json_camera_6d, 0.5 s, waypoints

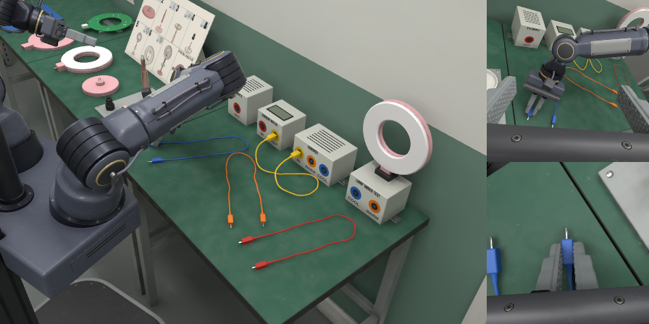R -269 -66 1530, -47 74 49, -18 -62 76, 12. L -402 -320 1322, 90 29 34, 27 24 -93, 110. Base. Camera 934, 2 -78 -63
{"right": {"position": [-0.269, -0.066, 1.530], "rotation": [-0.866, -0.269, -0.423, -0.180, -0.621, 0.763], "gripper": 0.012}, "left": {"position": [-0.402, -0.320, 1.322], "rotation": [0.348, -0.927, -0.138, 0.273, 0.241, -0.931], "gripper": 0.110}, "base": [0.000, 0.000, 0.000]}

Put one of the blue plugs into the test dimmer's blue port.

{"right": {"position": [-0.238, -0.097, 1.493], "rotation": [-0.880, -0.344, -0.328, -0.045, -0.627, 0.777], "gripper": 0.000}, "left": {"position": [-0.401, -0.320, 1.322], "rotation": [0.348, -0.927, -0.139, 0.273, 0.242, -0.931], "gripper": 0.110}, "base": [0.000, 0.000, 0.000]}
